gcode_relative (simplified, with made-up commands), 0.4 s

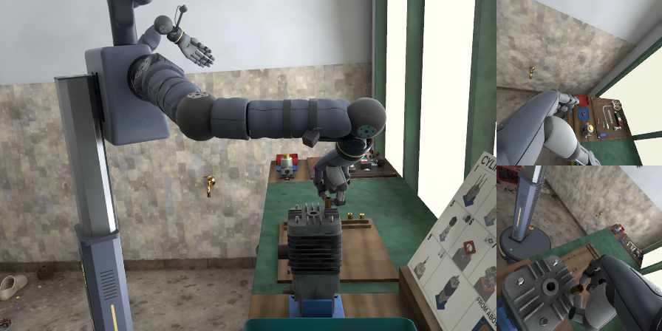R 278 -648 246, 0 0 -100, 15 99 0, 9, tips 17 30 106, 17 65 108, 7 43 74, -10 40 66, -22 39 60. L 479 370 555, 64 -54 -54, -44 -84 32, 96, tips 15 12 123, 21 -106 124, 4 -106 125, -13 -107 122, -28 -104 102. Base. Camera -274 -1347 576, 45 86 -26, 88 -48 -7

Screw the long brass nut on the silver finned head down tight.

T1 G91 G1 X0.0 Y0.0 Z0.4 A0.1 B-0.1 C3.1 S9.7
